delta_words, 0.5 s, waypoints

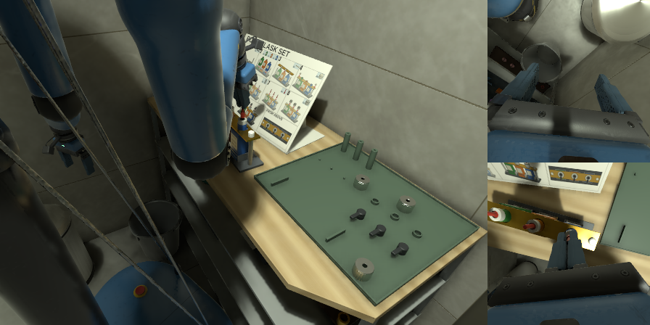R 7 375 764, 20 94 28, 81 0 -58, 7. L -579 684 842, 0 100 0, -92 0 40, 94. Base. Camera 1290, 2 61 79, 100 -2 0

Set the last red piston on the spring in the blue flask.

R left 1 down 22 tipaway 0 close 3 L right 0 B500500500
